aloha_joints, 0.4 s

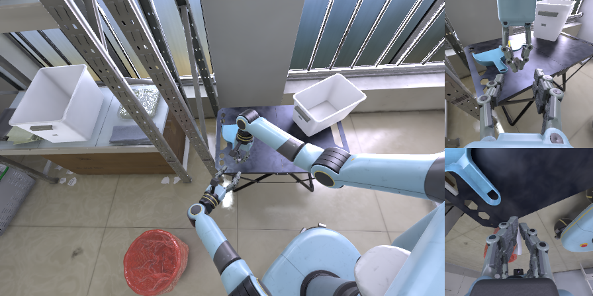R joints 48 -4 52 13 -91 75, 593 -137 438, -8 28 -96, -96 -30 0, 1. L joints 36 -9 47 72 -66 72, 571 -64 467, 23 -93 -28, -97 -23 -3, 52. Torso joints 178. Camera 310 131 1287, 40 -26 -88, -69 -72 -9
[0.621, -0.159, 0.819, 1.259, -1.144, 1.257, 0.50, 0.833, -0.071, 0.914, 0.229, -1.580, 1.306, 0.01, 0.178]

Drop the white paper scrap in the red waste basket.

[0.622, -0.166, 0.807, 1.265, -1.121, 1.276, 0.50, 0.832, -0.069, 0.915, 0.242, -1.576, 1.344, 0.00, 0.178]
